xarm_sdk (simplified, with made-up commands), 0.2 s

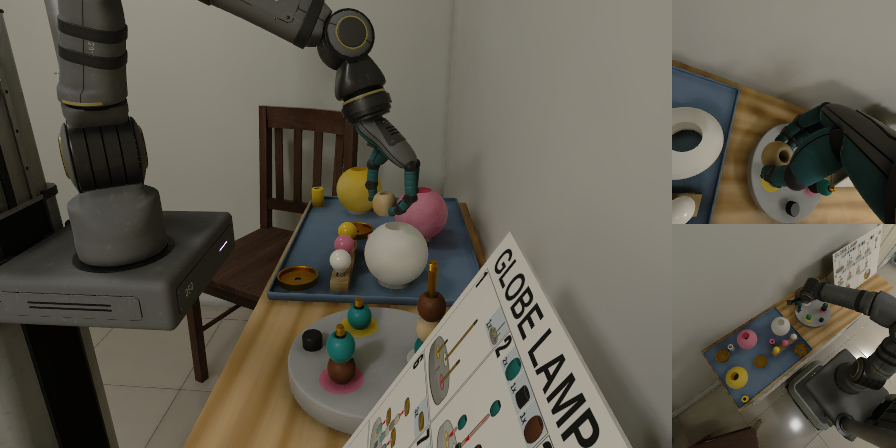R 467 -9 181, -21 14 -97, 82 -52 -25, 27, tips 13 19 104, 17 59 105, 3 58 105. Base. Camera 479 -659 410, -12 92 -38, 99 12 -3
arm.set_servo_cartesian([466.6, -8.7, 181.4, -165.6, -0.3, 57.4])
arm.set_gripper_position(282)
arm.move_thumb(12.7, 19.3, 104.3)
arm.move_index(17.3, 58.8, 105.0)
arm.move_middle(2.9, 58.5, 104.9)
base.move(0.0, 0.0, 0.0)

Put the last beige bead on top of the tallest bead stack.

arm.set_servo_cartesian([490.0, -67.6, 195.3, -165.8, -0.2, 57.3])
arm.set_gripper_position(129)
arm.move_thumb(13.9, 35.0, 100.4)
arm.move_index(16.9, 47.8, 102.2)
arm.move_middle(3.3, 52.7, 103.2)
base.move(0.0, -0.1, 0.0)
